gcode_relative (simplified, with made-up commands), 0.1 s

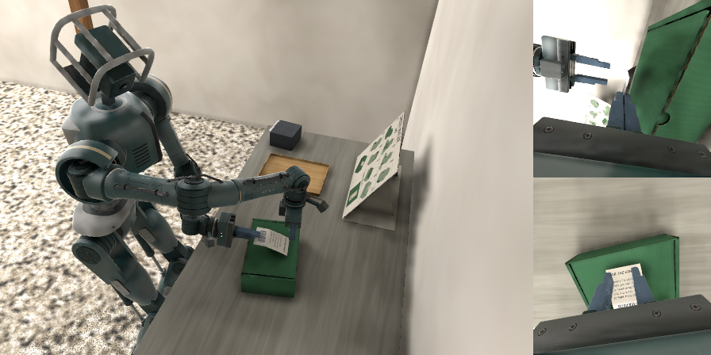R 600 -115 162, 1 1 -100, 1 -100 -1, 30. L 485 -113 128, 99 0 -10, -10 1 -99, 0. Base. Camera 623 -1091 1136, -9 78 -62, 99 13 2

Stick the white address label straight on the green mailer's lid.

T1 G91 G1 X-5.0 Y-0.1 Z-12.0
T2 G91 G1 X0.0 Y-0.2 Z-6.9 A0.4 B0.3 C0.5 S0.4
